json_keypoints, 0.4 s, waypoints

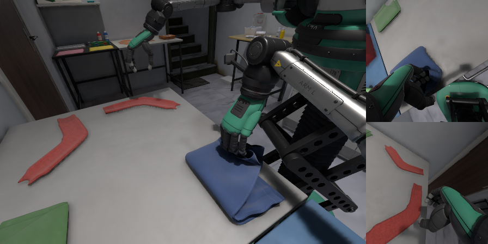R 618 -202 299, 0 0 -100, 98 18 0, 44, tips 15 17 124, 21 76 125, 4 77 125, -12 77 122, -28 78 109. L 303 123 190, -38 -21 -90, -80 -41 44, 42, tips 15 -18 124, 21 -76 125, 4 -76 125, -13 -76 122, -28 -78 109. Base. Camera 450 467 487, 2 -82 -57, -100 1 -5
{"right": {"points": [617.8, -201.8, 419.1, 586.4, -208.0, 299.2, 649.2, -196.5, 299.1], "thumb": [14.7, 17.3, 124.1], "index": [20.9, 75.9, 125.2], "middle": [4.0, 76.6, 125.3], "ring": [-12.4, 76.9, 121.9], "little": [-27.7, 78.3, 109.2]}, "left": {"points": [349.4, 147.5, 297.8, 278.4, 110.0, 203.4, 328.3, 135.8, 176.2], "thumb": [15.0, -18.2, 124.1], "index": [21.0, -75.7, 125.3], "middle": [3.8, -75.6, 124.9], "ring": [-12.6, -75.9, 121.9], "little": [-27.7, -77.8, 109.0]}, "base": [0.0, 0.0, 0.000]}

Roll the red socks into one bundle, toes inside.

{"right": {"points": [617.9, -201.8, 419.1, 586.3, -208.0, 299.1, 649.4, -196.5, 299.0], "thumb": [14.9, 17.1, 124.2], "index": [20.9, 76.0, 125.2], "ring": [-12.4, 77.0, 121.9], "little": [-27.7, 78.5, 109.2]}, "left": {"points": [339.0, 115.3, 293.0, 261.0, 73.7, 206.1, 308.4, 98.1, 174.1], "thumb": [14.7, -17.8, 124.1], "index": [21.0, -75.6, 125.3], "middle": [3.8, -76.4, 125.2], "ring": [-12.6, -76.1, 121.9], "little": [-27.6, -77.2, 109.1]}}
